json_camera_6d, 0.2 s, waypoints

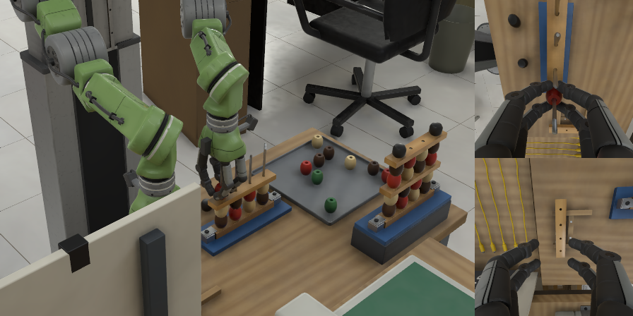R -137 171 1317, -3 82 56, 74 -36 57, 45, tips 18 -30 147, 18 31 146, -18 31 146, -18 -31 146. L -32 61 1491, -3 82 57, 68 43 -60, 2, tips 18 9 146, 18 -9 147, -18 -8 146, -18 9 146. Base. Camera 1019, 3 -82 -57
{"right": {"position": [-0.137, 0.171, 1.317], "rotation": [-0.677, -0.432, 0.596, 0.735, -0.365, 0.571], "gripper": 0.045, "thumb": [0.018, -0.030, 0.147], "index": [0.018, 0.031, 0.146], "middle": [-0.018, 0.031, 0.146], "ring": [-0.018, -0.031, 0.146]}, "left": {"position": [-0.032, 0.061, 1.491], "rotation": [0.735, -0.369, 0.568, 0.677, 0.432, -0.596], "gripper": 0.002, "thumb": [0.018, 0.009, 0.146], "index": [0.018, -0.009, 0.147], "middle": [-0.018, -0.008, 0.146], "ring": [-0.018, 0.009, 0.146]}, "base": [0.000, 0.000, 0.000]}

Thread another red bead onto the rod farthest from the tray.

{"right": {"position": [-0.137, 0.171, 1.317], "rotation": [-0.677, -0.432, 0.596, 0.735, -0.365, 0.572], "gripper": 0.046, "thumb": [0.018, -0.030, 0.147], "index": [0.018, 0.031, 0.146], "middle": [-0.018, 0.031, 0.146], "ring": [-0.018, -0.031, 0.146]}, "left": {"position": [-0.032, 0.061, 1.491], "rotation": [0.735, -0.368, 0.569, 0.677, 0.431, -0.596], "gripper": 0.008, "thumb": [0.018, 0.014, 0.146], "index": [0.018, -0.013, 0.147], "middle": [-0.018, -0.013, 0.147], "ring": [-0.018, 0.014, 0.147]}, "base": [0.000, 0.000, 0.000]}
